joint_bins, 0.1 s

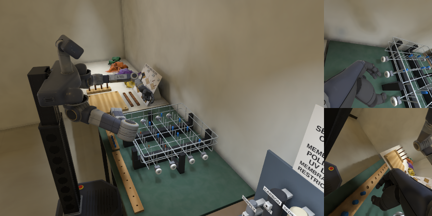R joints 32 79 -113 122 78 -35 -32, 242 38 87, 14 16 -98, -46 88 8, 10, tips 15 29 124, 15 65 126, 6 43 75, -10 41 66, -21 38 59. L joints 69 71 -84 76 113 -62 32, 537 251 171, -16 -87 -47, -90 -6 43, 46, tips 14 -16 124, 23 -77 125, 6 -78 125, -10 -40 66, -22 -39 59. Torso joints 574. Base. Camera 264 -1349 986, 21 85 -48, 97 -23 0

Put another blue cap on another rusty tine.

128 124 123 126 122 130 127 26 128 128 128 128 128 128 128 128 128 128 128 128 128 128 128 128 128 128 128 128 128 128 123 128 128 128 128 128 128 128 128 128 128 128 128 128 128 128 128 128 128 128
